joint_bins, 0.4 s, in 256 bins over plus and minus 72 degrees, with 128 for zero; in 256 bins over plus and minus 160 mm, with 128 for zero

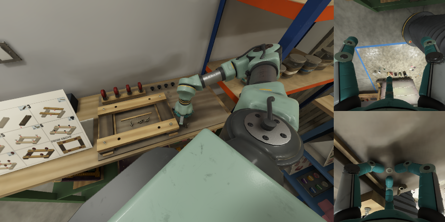R joints 84 78 -116 125 -133 77 25, 318 -389 11, 0 0 -100, -99 -11 0, 26, tips 0 -21 132, 18 11 132, -18 10 132. L joints -11 121 12 122 -90 88 -81, 347 395 282, 0 0 -100, 0 -100 0, 142, tips 0 82 147, 71 -41 147, -71 -41 147. Torso joints 435. Base. Head -42 52. Camera 79 -51 603, 45 -42 -79, -68 -74 0

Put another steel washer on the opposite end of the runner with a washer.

128 128 128 128 128 128 128 30 128 133 129 125 126 129 131 126 129 128 128 128 128 128 128 128 255 128 128 128 128 128 128 128 128 128 128 128 128 128 128 128
